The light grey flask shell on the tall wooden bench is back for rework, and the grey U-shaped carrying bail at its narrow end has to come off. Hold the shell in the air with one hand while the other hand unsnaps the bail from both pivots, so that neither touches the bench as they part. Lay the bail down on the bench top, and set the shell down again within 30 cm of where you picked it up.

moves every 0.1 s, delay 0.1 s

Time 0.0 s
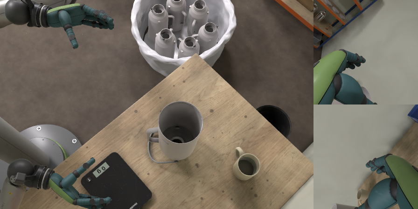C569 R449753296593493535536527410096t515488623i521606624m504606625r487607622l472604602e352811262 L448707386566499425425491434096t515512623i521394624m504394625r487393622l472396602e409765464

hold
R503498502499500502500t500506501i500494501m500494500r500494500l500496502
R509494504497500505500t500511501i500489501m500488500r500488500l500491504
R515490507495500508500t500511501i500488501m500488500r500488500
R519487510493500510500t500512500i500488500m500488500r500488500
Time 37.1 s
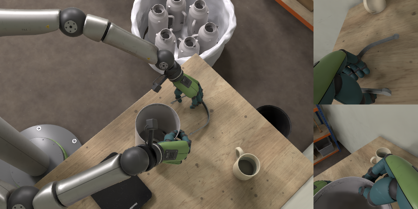C569 R507765334510574566596509475000t515540624i521550625m506552624r487550622l474547608e400754282 L519826382500599485411506545037t515479624i521427626m504427625r487429621l474405606e423749424

Ll507488492
Ll508495496
Ll507500500
Rm500490494 Ll507501500
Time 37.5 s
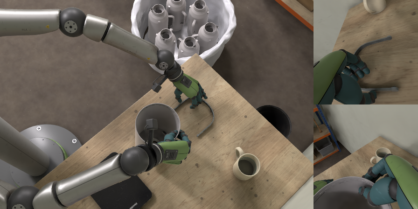C569 R507765333510574566596509475000t515540624i521550625m505552624r486550622l474547608e400754282 L519826382499599485411506545037t515479624i521427626m504427625r487431621l474391599e423749424

Ll506501500
Ll506501500
hold
hold
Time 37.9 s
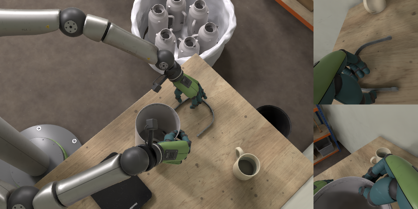C569 R507765334510574566596509475000t515540624i521550625m505552624r486550621l474547608e400754282 L519826382499599485411506545037t515479624i521427626m504427625r487431621l474392600e423749424

Ll506500500
Ll506500500
Ll506500500e499505507
Ll506500500e499508510
Ll506500500e499508508
Rm500490495r501496499 L500499499l506500500e499508507
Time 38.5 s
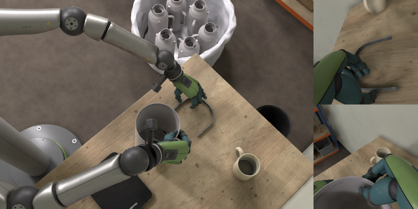C569 R507765334510574566596509475000t515540624i521550625m505552624r486550621l474547608e400754282 L519827382499599485411506545037t515479624i521427626m504427625r487431621l474393600e423751426

Le499509507
Ll506500500
Ll506499499e499509505
Ll506500500e498512506
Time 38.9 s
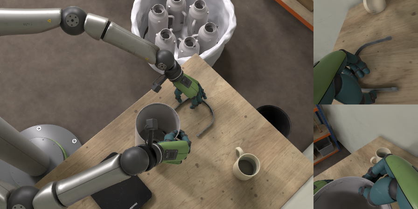C569 R507765333510574566596509475000t515540624i521550625m504551624r486549622l474547608e400754282 L519826382499599485411506545037t515479624i521427626m504427625r487431621l474392600e423754428

Ll506500500e498512506
Rt512543472r501495498 Ll506500500e498511504
Le498511503
Le498511502
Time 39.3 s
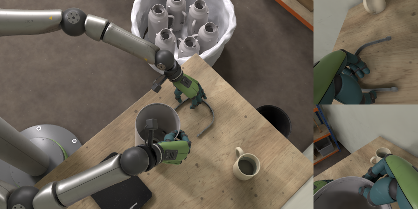C569 R507765333510574566596509475000t515540624i521550625m504551624r486549622l474547608e400754282 L519826382499599485411506545037t515479624i521427626m504427625r487431621l474392600e422759431

Le498512502
Le497512501
L500499500e497512500
Le497513499
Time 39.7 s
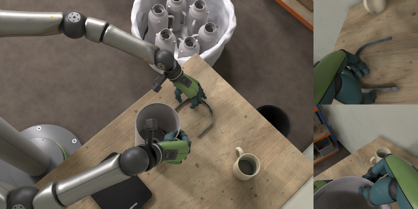C569 R507765334510574566596509475000t515540624i521550625m504551624r486548622l474547608e400754282 L519826382499599485411506545037t515479624i521427626m504427625r487432621l474394601e421764431

Le497512497
Le497512497
Le497512496
L501500500e497511495
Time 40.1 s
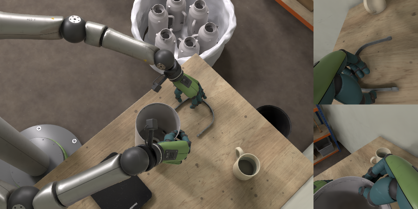C569 R507765334510574566596509475000t515540624i521550625m504551624r486548622l474547608e400754282 L519826382499599485411506545037t515479624i521427626m504427625r487432621l474394601e419770431

Le497511494
R500500500t510536480i497476487m500493497 L500500500e497511494
Rt504515495i499490496m500497499r501498499 L500496501e497510496
Rt500499500i500501500m500501500r500501500 L499494500
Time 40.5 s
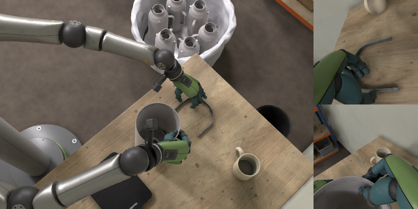C569 R507765334510574566596509475000t515539624i521550625m504551625r486548622l474547608e400754282 L518826382499599485411506545037t515479624i521427626m504427625r487432621l474394601e418774428

Rt500499500l500501500 L499488501
Rt500499500i500502500m500502500r500502500l500503500 L498485501500500499500
Rt501499500i500502500m500503500r500503500l500504500 L497481501500500498500e495511505
Rt501496500i500506500m500505500r500506500l499507500 L494479503500500497500e492521500
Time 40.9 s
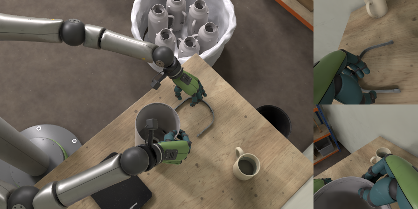C569 R507765334510574566596509475001t514536624i521553626m504553625r486550622l474548608e400754282 L518821382500599485411507545037t515479624i521427626m504427625r487432621l474394601e418775430

R500499500t501490499i500513499m500511500r500514500l497516501 L491477506499500495500e487530501
R500497500t500486500i500517500m500515501r500516500l498518501 L488476511499500493500e484533504
R500492499t500489500r501512500 L484475514499499491500e481533506
R499486497r501509500l500510500 L482473515498499488500e479532509
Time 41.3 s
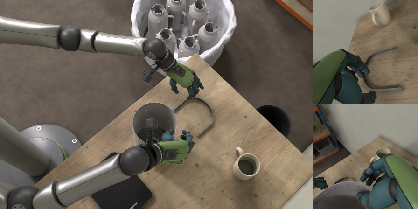C569 R507764333510574566596509475026t515525624i521567625m504566625r486565622l471565609e400754282 L514810386509598483412516544037t515479624i521427626m504427625r487432621l474394601e413786431

R499478495l501506500 L481474515498499488500e480527510
R499472492m500501500 L481474514499499489500e482522510
R498468487 L484477511499500490500e485517505
R498464481 L486480510499500491500e487514505
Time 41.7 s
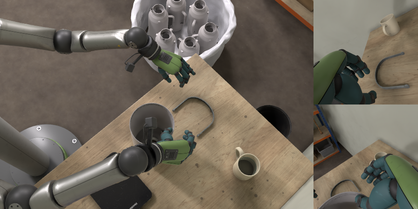C569 R506754331510574566596509475034t515521624i521571626m504570626r487571622l473573609e401749282 L506798392527594481415532542037t515479624i521427626m504427625r487432621l474394601e404799436

R497467476t500501500 L487483508499500493500
R496474474t500502500 L490486507499500494500
R497481476 L492489506499500495500
R497485482t500501500 L494491505500500496500e495506498
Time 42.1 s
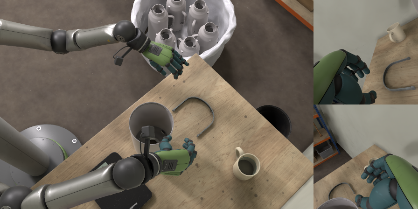C569 R505741320510574566596509475033t515522624i521571626m504570626r487571622l473573609e400740280 L502791396537591480419542541037t515479624i521427626m504427625r487432621l474394601e399804438

R498492490 L496495503500500498500
hold
hold
hold
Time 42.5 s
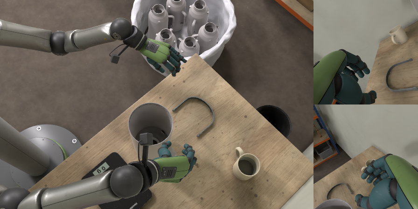C569 R504738316510574566596509475033t515523624i521571626m504570626r487571622l473573609e399738279 L500789397540589480421545541037t515479624i521427626m504427625r487432621l474394601e398806438

hold
hold
R500500500
hold
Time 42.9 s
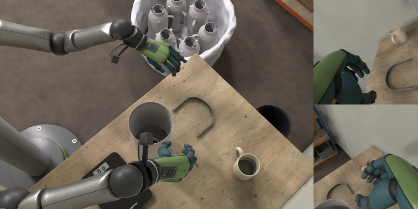C569 R504738316510574566596509475033t515523624i521571626m504570626r487571622l473573609e399738279 L500789397540589480420545541037t515479624i521427626m504427625r487432621l474394601e398806438

hold
hold
hold
hold
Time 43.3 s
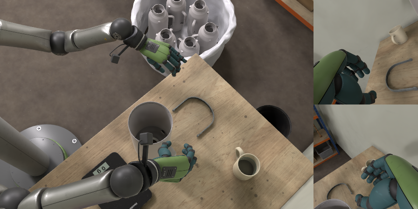C569 R504738316510574566596509475033t515523624i521571626m504570626r487571622l473573609e399738279 L501789397540589480420545541037t515479624i521427626m504427625r487432621l474394601e398806438

hold
hold
hold
hold
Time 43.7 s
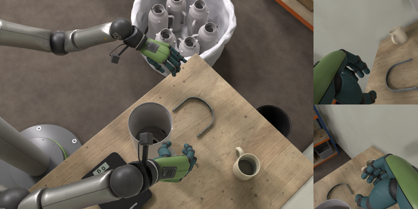C569 R504738316510574566596509475033t515523624i521571626m504570626r487571622l473573609e399738279 L501789397540589480420545541037t515479624i521427626m504427625r487432621l474394601e398806438

hold
hold
hold
hold
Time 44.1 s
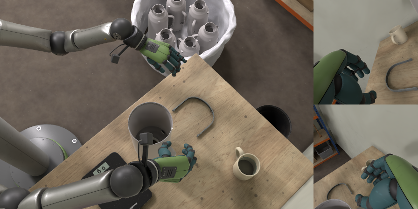C569 R504738316510574566596509475033t515523624i521571626m504570626r487571622l473573609e399738279 L501789397540589480420545541037t515479624i521427626m504427625r487432621l474394601e398806438

done
